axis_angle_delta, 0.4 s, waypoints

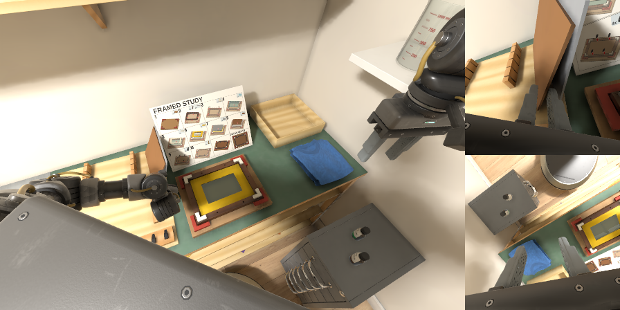R 450 -170 462, 0 0 -100, -42 91 0, 50. L 396 450 79, 55 67 -50, 44 -74 -51, 16. Base. Head 20 52. Camera 121 26 769, 58 21 -79, 34 -94 0

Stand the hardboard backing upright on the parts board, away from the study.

right position: 0.0 0.0 0.0
left position: 1.3 1.0 -0.2; rotation: -0.90 0.28 0.34 0.1
base: 0.0 0.0 0.0
head: -0.1 0.0
